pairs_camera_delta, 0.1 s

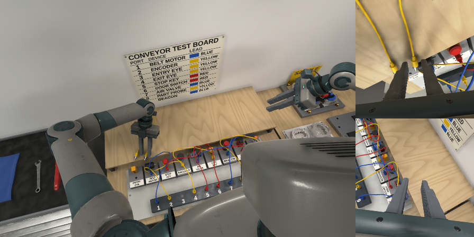R 398 -57 812, -49 30 82, 33 -81 49, 30. L -164 178 974, -7 88 47, 97 17 -18, 30. Base. Camera 1861, -6 -54 -84

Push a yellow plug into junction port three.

R: position x=+0 y=+0 z=+0 | L: position x=+0 y=+4 z=+5 rotation rx=+0.0 ry=+0.0 rz=+0.2 | base forward=+0 left=+0 turn_left=+0.0
